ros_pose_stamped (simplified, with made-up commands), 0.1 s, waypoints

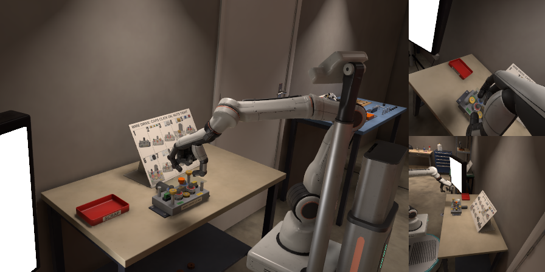R 430 248 198, 0 0 -100, 99 14 0, 26, tips 23 34 155, 23 100 156, 9 62 105, -14 57 94, -30 56 85. Base. Camera -326 1218 794, 55 -77 -34, -80 -60 6
pose: {position: {x: 0.4300, y: 0.2478, z: 0.1979}, orientation: {x: 0.656, y: 0.755, z: 0.000, w: 0.000}}
gripper: {position: 0.0257}
thumb: {thumb_x: 0.0232, thumb_y: 0.0340, thumb_z: 0.1549}
index: {index_x: 0.0234, index_y: 0.0996, index_z: 0.1564}
middle: {middle_x: 0.0091, middle_y: 0.0623, middle_z: 0.1049}
ring: {ring_x: -0.0139, ring_y: 0.0573, ring_z: 0.0941}
little: {little_x: -0.0303, little_y: 0.0555, little_z: 0.0845}
base: {forward: 0.0000, left: 0.0000, turn_left: 0.000}

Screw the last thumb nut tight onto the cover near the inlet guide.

finished: true
